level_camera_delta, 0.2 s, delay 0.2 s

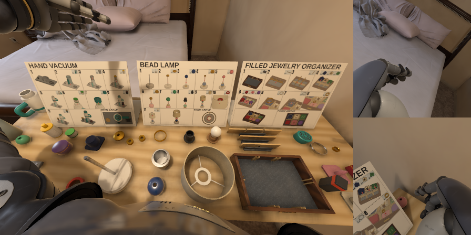R 611 224 229, -24 74 63, 94 0 35, 72, tips 15 -12 123, 15 106 124, 6 43 75, -10 40 67, -22 38 61. L -205 75 390, 68 37 63, 67 3 -74, 96, tips 15 12 123, 21 -106 124, 4 -106 125, -13 -107 122, -28 -104 102. Base. Camera 508, 0 79 61, 100 0 0

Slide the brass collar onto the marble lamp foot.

R521528513498516497473t500520501i500480501m500500500r500500498l500501499 L500500500
